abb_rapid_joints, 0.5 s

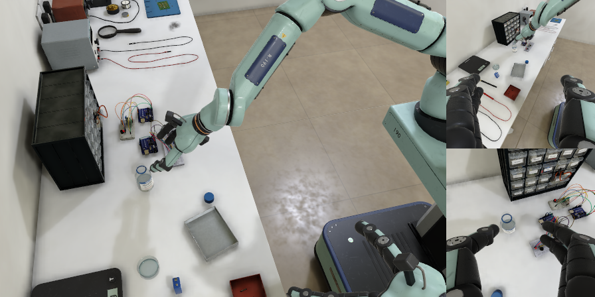R joints 11 57 20 80 90 -49 16, 862 -274 135, 63 -26 -73, -39 -92 0, 84, tips 0 -54 177, 15 52 178, -15 52 178. L joints 7 15 -11 114 40 57 -42, 597 206 338, 41 -72 -57, -86 -51 3, 152, tips 0 92 177, 15 -91 178, -15 -91 178. Torso joints 504. Camera 840 403 962, -14 -61 -78, -97 23 0
T_ROB_R: MoveAbsJ [10.8,57.1,20.2,80.3,90.3,-48.9,16.2], vmax, fine, tool0;
T_ROB_R: g_MoveTo 83.8;
T_ROB_R: Set_thumb [0.0,-54.3,176.7];
T_ROB_R: Set_index [15.2,52.0,178.0];
T_ROB_R: Set_middle [-15.2,52.0,178.0];
T_ROB_L: MoveAbsJ [6.9,15.0,-10.8,113.8,39.8,57.0,-42.1], vmax, fine, tool0;
T_ROB_L: g_MoveTo 152.3;
T_ROB_L: Set_thumb [0.0,92.1,176.5];
T_ROB_L: Set_index [15.2,-90.6,178.0];
T_ROB_L: Set_middle [-15.2,-90.6,178.0];
Set_torso [504.1];

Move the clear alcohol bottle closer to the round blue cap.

T_ROB_R: MoveAbsJ [5.7,68.6,18.6,66.1,95.5,-54.0,17.5], vmax, fine, tool0;
T_ROB_R: g_MoveTo 84.3;
T_ROB_R: Set_thumb [0.0,-54.7,176.7];
T_ROB_R: Set_index [15.2,51.8,178.0];
T_ROB_R: Set_middle [-15.2,51.8,178.0];
T_ROB_L: MoveAbsJ [7.0,15.1,-10.8,113.7,39.7,57.1,-42.2], vmax, fine, tool0;
